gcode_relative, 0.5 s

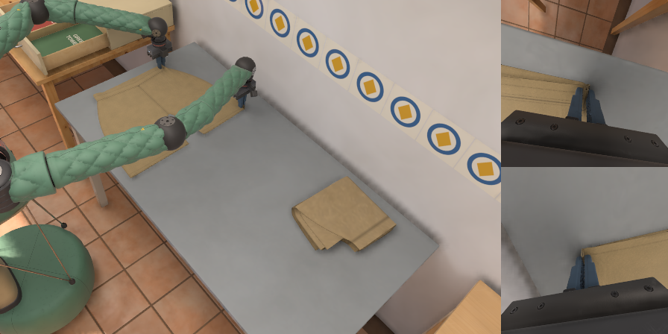R 1086 -201 17, -1 0 -100, -100 -6 1, 4. L 944 228 15, 0 0 -100, 100 5 0, 9. Base. Camera 103 -1229 1389, 45 42 -79, 76 -65 9

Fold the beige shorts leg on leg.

T1 G91 G1 X-1.8 Y1.0 Z28.9 A0.0 B0.1 C0.1 S3.8
T2 G91 G1 X-1.8 Y-0.4 Z17.3 A0.0 B0.0 C0.0 S5.1
